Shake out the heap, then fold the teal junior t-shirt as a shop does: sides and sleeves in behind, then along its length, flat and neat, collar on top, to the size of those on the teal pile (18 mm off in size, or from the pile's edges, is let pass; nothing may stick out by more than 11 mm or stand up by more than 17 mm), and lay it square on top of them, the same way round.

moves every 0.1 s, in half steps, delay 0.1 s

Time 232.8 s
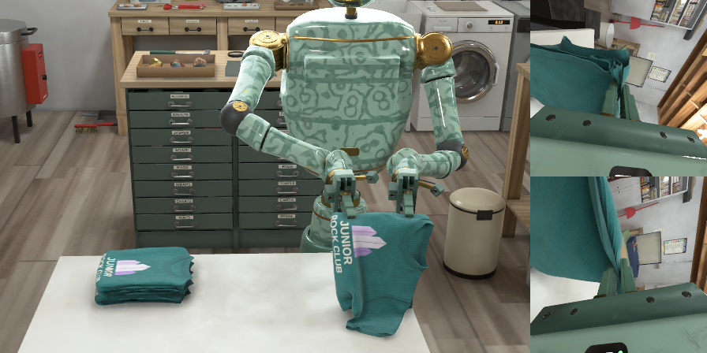C523 R552700655511524404503403476009e482661730 L587698656491524403498403476007e637700765

R498498477 L498498477 B487501500
R496500474 L498498475 B486502499
R496498474 L498498475 B485502499
R497498472 L497498470 B485502500
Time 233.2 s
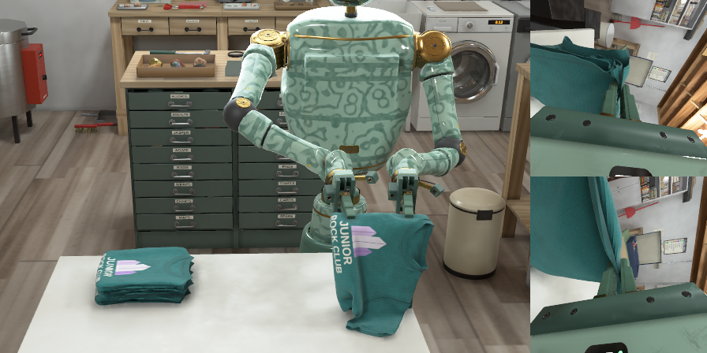C523 R551700655511524403503403476009e485659736 L586698656491524403498403476007e635697766

R498498468e515486491 L498500468 B484502500
R496498468 L498498468 B483502500
R496496468 L498498468 B483502500
R497496470 L497498470 B483502500
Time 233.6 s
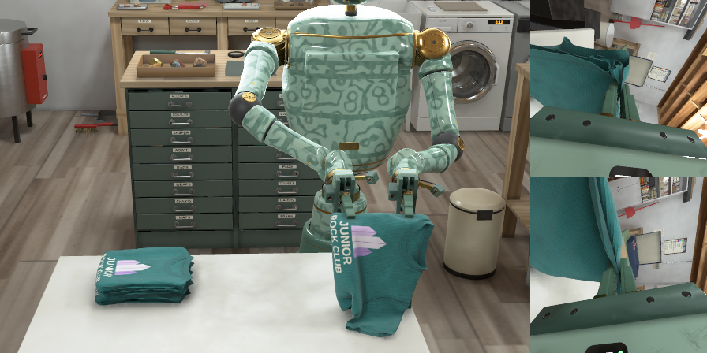C523 R551700655511524404503403476009e488658740 L586698656491524403498403476007e634695768

R496498468 L496498468 B484502500
R495500470 L498500468 B484502500
R497498470 L497498470 B484502500
R497496472 L497498472 B485502499
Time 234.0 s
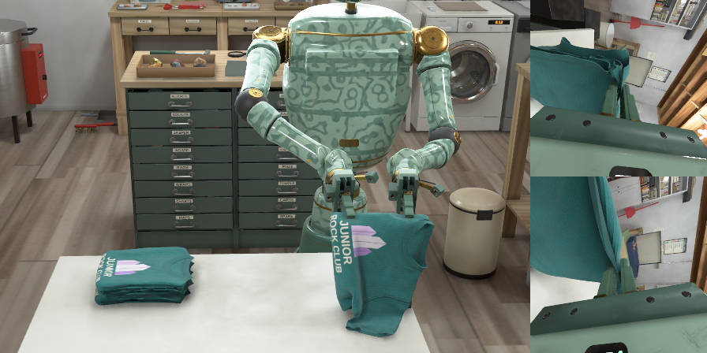C523 R551700655511524404503403476009e492657746 L586698656491524403498403476007e632691770

R496496474 L498498475 B486502499
R496500476 L498498475 B487502500
R497500479 L498500477 B488501500
R499498481 L499498481 B489501500
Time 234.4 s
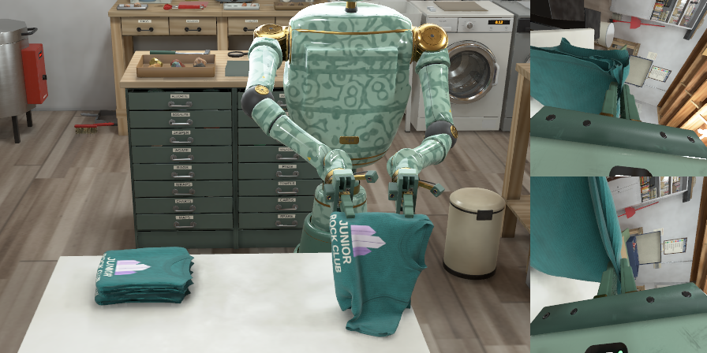C523 R551700655511524404503403476009e497656752 L586698656490524403498403476007e628687772

R498498483 L498498485 B491501500
R497498487 L499498487 B492501500
R501498490 L499500487 B494501500
R500498492 L500498492 B496501500
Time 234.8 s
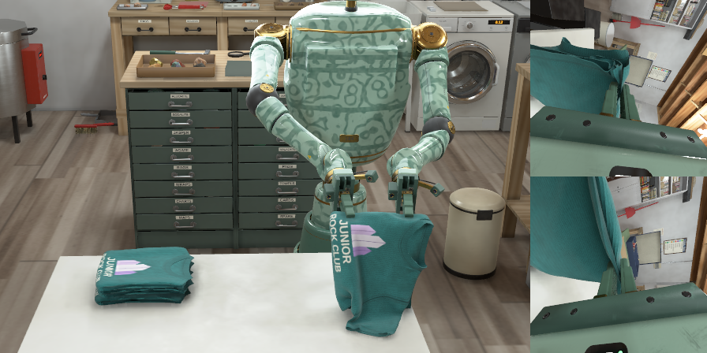C523 R551700656511524404503403476009e500656756 L586698656490524403498403476007e627684773

R499498496 L499498496 B498500500
hold
hold
hold
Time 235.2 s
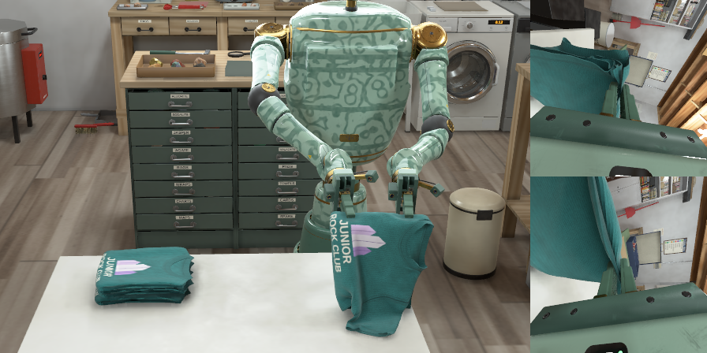C523 R551700655511524404503403476009e501656756 L586698656490524403498403476007e626684773

L501498502
hold
hold
hold
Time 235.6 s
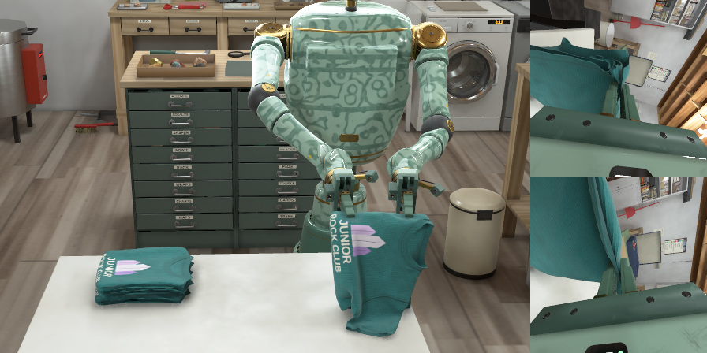C523 R551700655511524404503403476009e500656756 L586698656490524403498403476007e626684773

R501512521 L501512521
R500526539 L500526539
R500534548 L500534548
R501532546 L500530548
